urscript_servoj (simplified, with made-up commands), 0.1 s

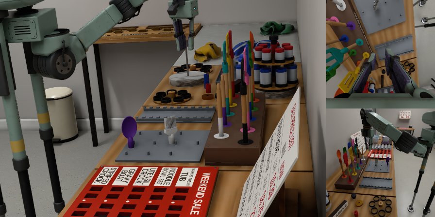R joints -53 112 67 96 65 109 64, 682 1 290, 1 1 -100, -90 43 0, 23. Torso joints 618. Base. Camera 817 -1772 655, -12 94 -31, 99 10 -8
servoj([-0.9298, 1.9590, 1.1665, 1.6793, 1.1299, 1.9020, 1.1112])
rq_move(206)
set_torso([0.618])
set_base([0.000, 0.000, 0.0000])

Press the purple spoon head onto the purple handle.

servoj([-0.9297, 1.9153, 1.1469, 1.8670, 1.1013, 1.8480, 1.0658])
set_base([0.000, 0.000, 0.0001])
